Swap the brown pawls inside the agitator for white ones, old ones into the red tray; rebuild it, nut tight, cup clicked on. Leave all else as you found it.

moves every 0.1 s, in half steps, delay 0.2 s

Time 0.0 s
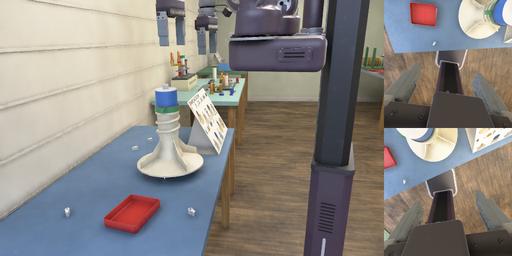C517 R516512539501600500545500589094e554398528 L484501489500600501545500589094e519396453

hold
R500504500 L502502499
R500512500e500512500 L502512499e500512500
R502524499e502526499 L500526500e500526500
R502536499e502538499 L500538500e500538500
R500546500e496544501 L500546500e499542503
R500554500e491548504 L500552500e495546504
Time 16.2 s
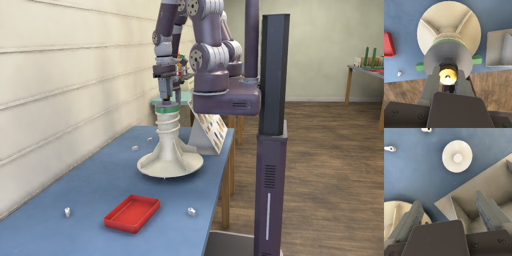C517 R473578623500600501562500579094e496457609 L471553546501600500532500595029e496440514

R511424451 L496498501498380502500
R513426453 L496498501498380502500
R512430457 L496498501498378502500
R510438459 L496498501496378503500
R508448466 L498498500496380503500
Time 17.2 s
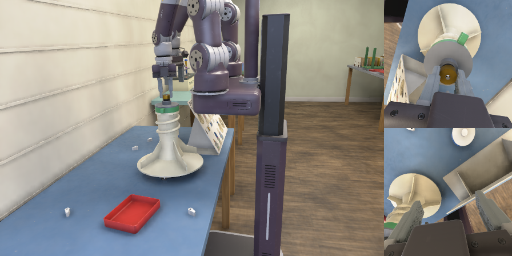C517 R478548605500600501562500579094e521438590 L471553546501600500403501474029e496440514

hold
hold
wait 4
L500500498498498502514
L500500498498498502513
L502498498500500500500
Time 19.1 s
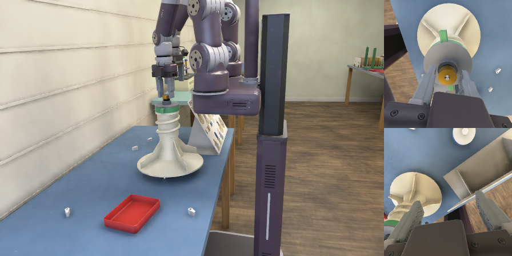C517 R478548605500600500562500579094e521438590 L471553546500600500427500569042e496440514

L502498500500620500500e499496504
L500500500500620500500
L500500500500620498500
L500500498500618498500
L500500500502618500500
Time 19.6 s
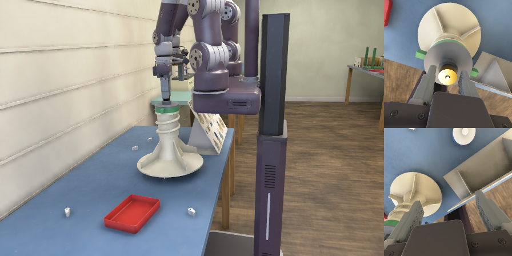C517 R478548605500600500562500579094e521438590 L471553546500600500527500596042e496440514

L500500500502620500500
L502500500500620498500
L502500500500620498500
L500500500500618500500
L500498498502618500500
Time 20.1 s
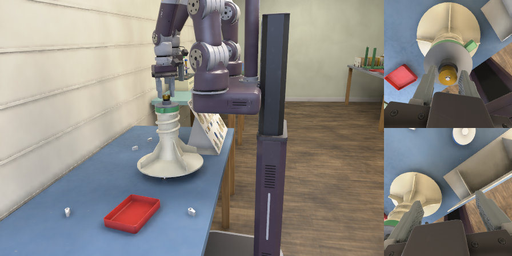C517 R478548605500600500562500579094e521438590 L471553546501600500598500521042e496440514

L500498498502618500500
L500500500500618500500
L500500500500620500500
L502500500500620500500
L502500498500618500500
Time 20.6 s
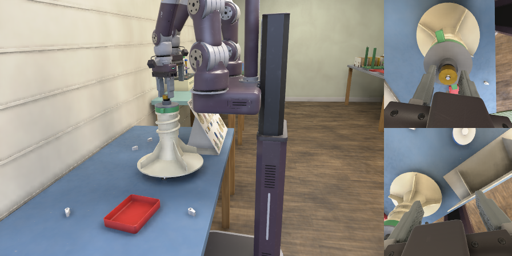C517 R478548605500600500562500579094e521438590 L471553546500600500564500423042e496440514

L500500498500618498500
L500500500502620498500
L500500500502608500500
L500500500500566500500
L500500500500524500500
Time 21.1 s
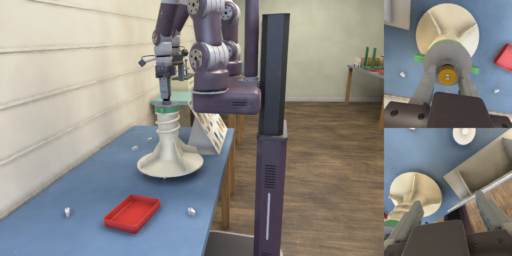C517 R478548605500600500562500579094e521438590 L471553546500600500454500411042e496440514

hold
hold
L502498498500498500460
L502498500500500500460
L500500500500500500463
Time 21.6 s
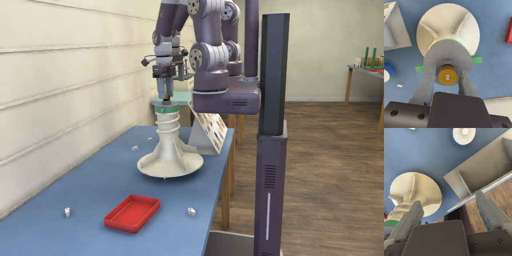C517 R478548605500600500562500579094e521438590 L471553546500600500445500416042e496440514

hold
L500500500500488500500
L500500500500446500500
L500500500500406500500
L500500500500386502500
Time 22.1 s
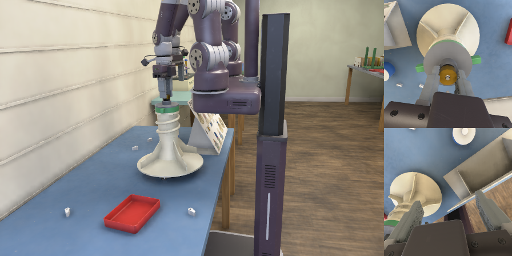C517 R478548605500600500562500579094e521438590 L471553546500600500452500412029e496440514

L500500500498380502500
L500500500498380502500
L500500500498382502500
L500500500498382500500
L500500500498382500500
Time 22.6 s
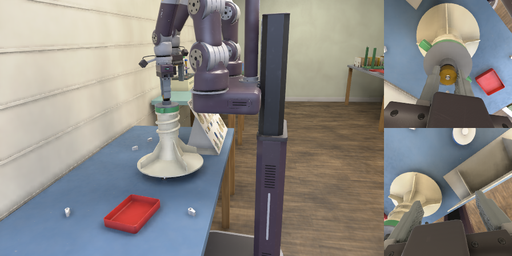C517 R478548605500600500562500579094e521438590 L471553546500600500552500414029e496440514

L500500500498380500500
L500500500498382500500
L500500500498380500500
L500500500498380500500
L500500500498382500500
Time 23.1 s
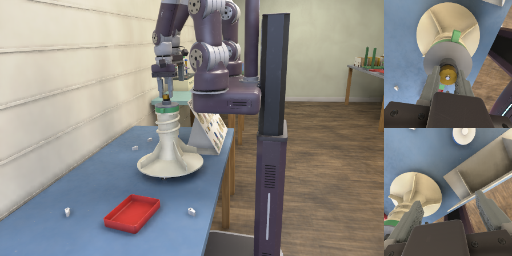C517 R478548605500600500562500579094e521438590 L471553546500600501600500506029e496440513

L500500500498382500500
L500500500498380502500
L500500500498380502500
L498500500498382502500
L498500500498382500500
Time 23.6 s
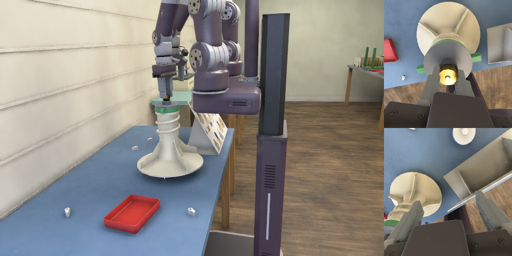C517 R478548605500600500562500579094e521438590 L471553546500600501541499591029e496440513

L498500500498382500500
L498500500498380500500
L500500498496380501500
L500500498496382501500
L500500498498382500500
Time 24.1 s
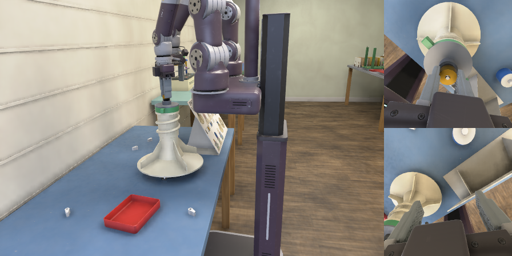C517 R478548605500600500562500579094e521438590 L471553546500600501438499579029e497440513

L500500498498382500500
L500500498498382500500
L500500498498392500500
L500500498498434500500
L500500498498476500500
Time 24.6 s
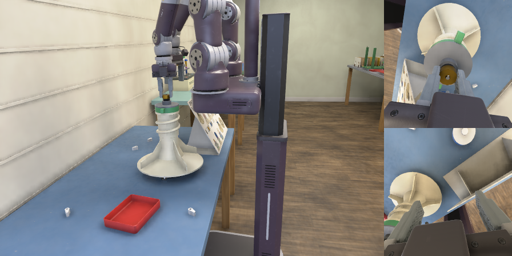C517 R478548605500600500562500579094e521438590 L471553546500600501401500483029e497440513

hold
hold
L500500498498500500514
L500500498498500500513
hold
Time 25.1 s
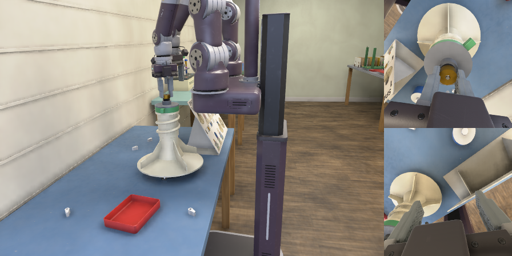C517 R478548605500600500562500579094e521438590 L471553546500600501407500464032e497440513

hold
L500498500500512500500
L500500500500554500500
L500500500500594500500
L502500500500614498500
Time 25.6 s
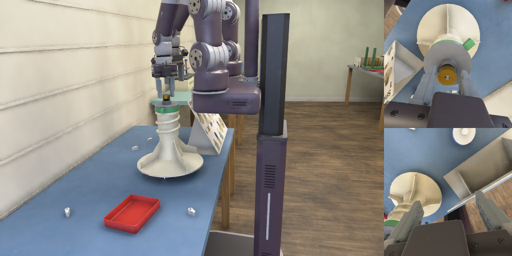C517 R478548605500600500562500579094e521438590 L471553546500600500404500471042e497440513

L502498500502620498500
L500500500502620498500
L500500498502618500500
L500500500500618500500
L500500500500618500500
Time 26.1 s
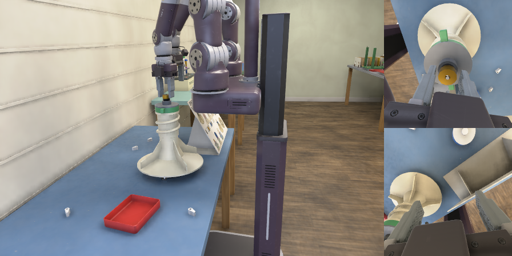C517 R478548605500600500562500579094e521438590 L471553546500600500427500569042e497440513

L502500500500620498500
L502500498500620498500
L500500500500618498500
L500500500502618498500
L500498500502618498500
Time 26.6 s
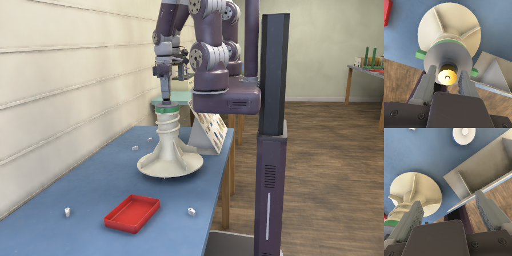C517 R478548605500600500562500579094e521438590 L471553546500600500537500593042e497440513

L500498498500618500500
L500500498500620500500
L502500500500620500500
L502500500500620500500
L502500500500620498500
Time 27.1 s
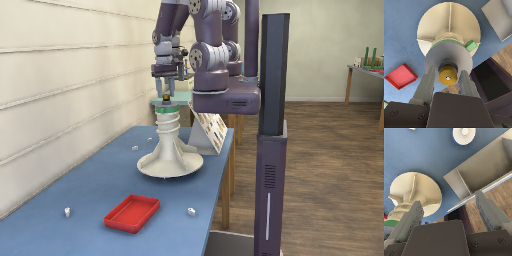C517 R478548605500600500562500579094e521438590 L471553546500600500598500521042e497440513

L500500498502618498500
L500500498502618500500
L500500500500618500500
L500500500500618500500
L500500500500620498500
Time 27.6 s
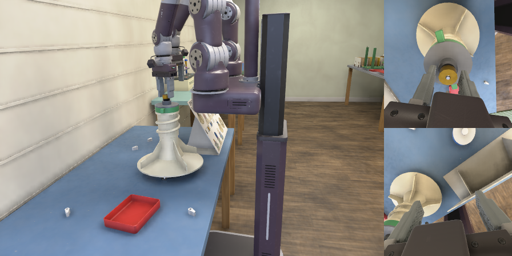C517 R478548605500600500562500579094e521438590 L471553546500600500564500423042e497440513

L502500498502620498500
L502500500502618500500
L500500500502606500500
L500498500500566500500
L500498500500524500500
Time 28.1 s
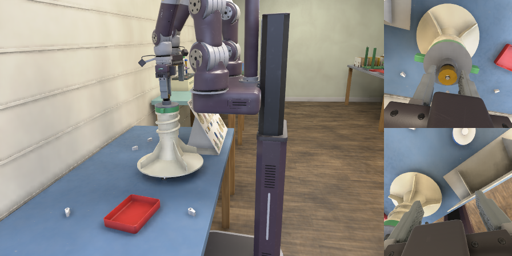C517 R478548605500600500562500579094e521438590 L471553546500600500463500407042e497440513

hold
hold
L500500498500500500460
L500500498500500500460
L502500500500500500467
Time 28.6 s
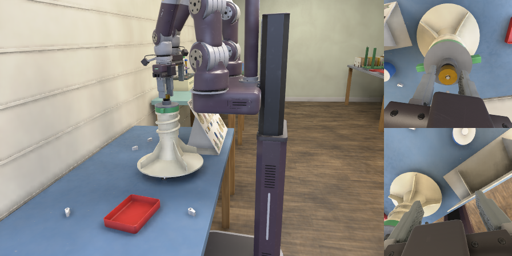C517 R478548605500600500562500579094e521438590 L471553546500600500445500416033e497440513

hold
L502500498500488500500
L502500498500446500500
L500500500500404500500
L500500500498386502500
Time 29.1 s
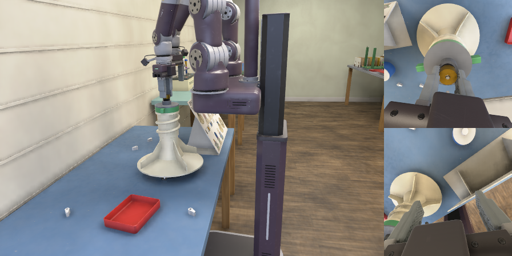C517 R478548605500600500562500579094e521438590 L471553546500600500452500412030e497440513

L500500500498382502500
L500500500498380500500
L500500500498380500500
L500500500498382500500
L500500498498382500500
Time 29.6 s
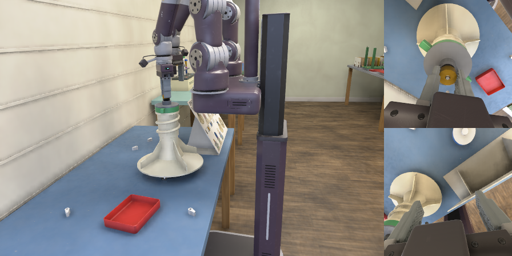C517 R478548605500600500562500579094e521438590 L471553546500600501552500414029e497440513

L500500498498380500500
L500500498498380500500
L500500498498380500500
L500500498498382500500
L500500500498382500500
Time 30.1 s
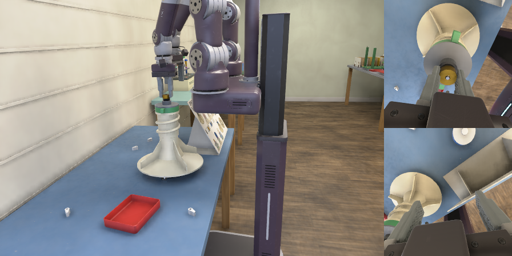C517 R478548605500600500562500579094e521438590 L471553546500600501600500506029e497440513

L500500500498382500500
L500500500498380500500
L500500500498380500500
L500500500498380500500
L500500500498380500500
